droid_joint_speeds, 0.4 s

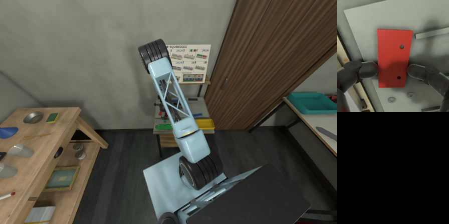R joints -3 52 -15 110 34 18 1, 670 -106 13, 5 -4 -100, 78 -62 6, 48, tips 0 -37 158, 30 124 157, 0 34 160, -30 125 157. Torso joints 610. Camera 9 171 935, 57 -27 -78, -43 -90 0

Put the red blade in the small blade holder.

[0.00, 0.00, 0.00, 0.00, 0.00, 0.00, 0.00, 0.82, 0.000, 0.008, -0.001, 0.000, 0.000, 0.000, 0.000, -0.016, -0.001, 0.000, 0.000, 0.000, 0.000]
